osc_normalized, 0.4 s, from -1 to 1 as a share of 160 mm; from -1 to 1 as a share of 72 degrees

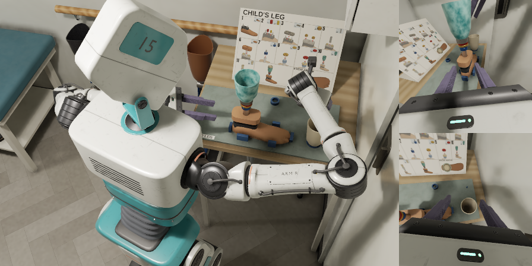R 532 -335 241, 57 -5 -82, -3 -100 4, 90. L 401 -13 159, 52 -77 -37, -83 -56 0, 56. Base. Camera -400 -527 1285, 49 35 -80, 51 -86 -7

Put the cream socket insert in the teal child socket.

[0.048, -0.167, -0.439, 0.011, -0.138, -0.082, -0.41, 0.000, 0.000, 0.000, 0.000, 0.000, 0.000, 0.12, 0.000, 0.000, 0.000]
